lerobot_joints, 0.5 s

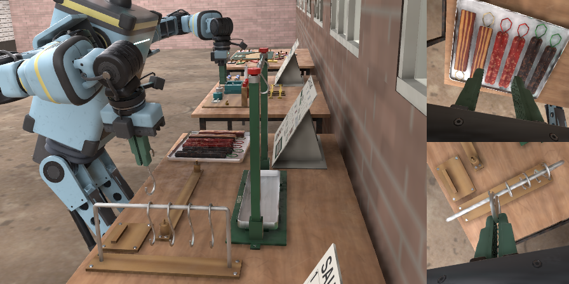R joints 139 100 -108 87 102 -98 -87, 331 -623 275, 6 29 -96, 97 -24 -2, 4. L joints 137 77 -113 129 95 -88 50, 368 354 273, 0 1 -100, 0 -100 -1, 40. Torso joints 442. Base. Camera 617 -1490 576, -15 95 -29, 99 15 -4
{"right_j1.pos": 139.0, "right_j2.pos": 100.1, "right_j3.pos": -108.1, "right_j4.pos": 86.5, "right_j5.pos": 102.3, "right_j6.pos": -98.0, "right_j7.pos": -86.7, "right_grip.pos": 4, "left_j1.pos": 137.3, "left_j2.pos": 76.9, "left_j3.pos": -112.6, "left_j4.pos": 128.7, "left_j5.pos": 95.0, "left_j6.pos": -88.5, "left_j7.pos": 50.4, "left_grip.pos": 36, "t1.pos": 442.1, "forward.pos": 0.0, "left.pos": 0.0, "turn_left.pos": 0.0}

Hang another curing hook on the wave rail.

{"right_j1.pos": 137.6, "right_j2.pos": 96.5, "right_j3.pos": -102.0, "right_j4.pos": 105.0, "right_j5.pos": 102.6, "right_j6.pos": -93.9, "right_j7.pos": -47.8, "right_grip.pos": 0, "left_j1.pos": 137.3, "left_j2.pos": 76.9, "left_j3.pos": -112.6, "left_j4.pos": 128.7, "left_j5.pos": 95.0, "left_j6.pos": -88.5, "left_j7.pos": 50.4, "left_grip.pos": 36, "t1.pos": 442.1, "forward.pos": 0.0, "left.pos": -0.1, "turn_left.pos": 0.0}
